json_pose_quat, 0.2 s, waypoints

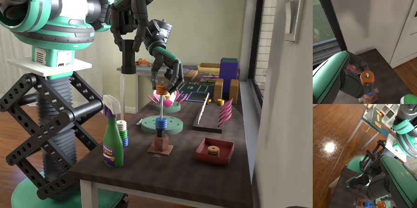R 522 -323 339, -1 -1 -100, -100 5 1, 10, tips 16 30 124, 16 64 126, 6 45 63, -10 43 56, -22 42 51. L 523 -120 208, -1 -53 -85, -100 -1 1, 29, tips 15 -23 124, 25 -66 126, 6 -67 125, -10 -43 56, -22 -42 51. Base. Camera 800 -821 370, -38 88 -28, 92 40 2
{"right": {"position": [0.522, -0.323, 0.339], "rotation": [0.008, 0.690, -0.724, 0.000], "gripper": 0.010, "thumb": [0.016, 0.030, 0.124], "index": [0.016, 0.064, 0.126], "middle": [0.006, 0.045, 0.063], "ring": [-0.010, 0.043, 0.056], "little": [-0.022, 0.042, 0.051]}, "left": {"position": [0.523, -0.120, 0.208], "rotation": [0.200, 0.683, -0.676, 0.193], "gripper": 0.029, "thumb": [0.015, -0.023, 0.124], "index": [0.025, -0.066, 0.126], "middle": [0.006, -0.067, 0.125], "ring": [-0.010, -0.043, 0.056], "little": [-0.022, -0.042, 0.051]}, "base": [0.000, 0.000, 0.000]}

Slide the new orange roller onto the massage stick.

{"right": {"gripper": 0.000, "thumb": [0.016, 0.041, 0.121], "index": [0.016, 0.053, 0.122], "ring": [-0.010, 0.044, 0.056], "little": [-0.021, 0.041, 0.051]}, "left": {"position": [0.522, -0.120, 0.173], "rotation": [0.200, 0.683, -0.676, 0.194], "gripper": 0.014, "thumb": [0.017, -0.042, 0.119], "index": [0.022, -0.055, 0.123], "middle": [0.006, -0.060, 0.122], "little": [-0.021, -0.041, 0.052]}}
